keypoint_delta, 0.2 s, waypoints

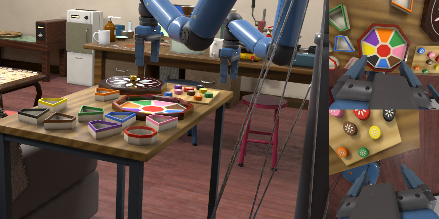R 278 393 1991, 0 100 0, 50 0 87, 94. L -47 299 1755, 0 100 0, 47 0 88, 94. Base. Camera 480, 1 26 97, 100 -5 0

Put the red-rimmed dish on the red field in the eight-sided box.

R500500500 L497533458474501469527501532
